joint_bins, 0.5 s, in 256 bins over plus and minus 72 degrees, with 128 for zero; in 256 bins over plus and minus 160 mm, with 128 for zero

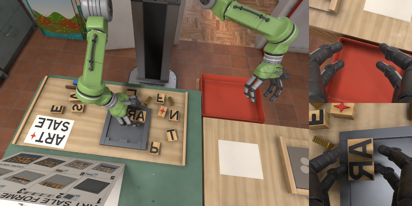R joints -7 28 23 32 63 -104 39, 581 -10 47, -10 50 -86, 99 -1 -13, 59, tips 18 -37 147, 18 37 147, -18 33 147, -18 -34 146. L joints 45 -26 71 55 42 -88 83, 472 495 122, 49 11 -86, 23 -97 0, 60, tips 18 38 146, 18 -38 147, -18 -38 147, -18 38 147. Torso joints 843. Base. Camera 890 88 751, -47 -3 -88, -11 99 3

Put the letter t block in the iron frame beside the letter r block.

128 124 134 130 130 123 133 122 128 128 128 128 128 128 128 130 128 128 127 128 124 128 129 128 132 125 123 122 128 128 128 128 128 128 128 128 128 128 128 128 128 128 128 128
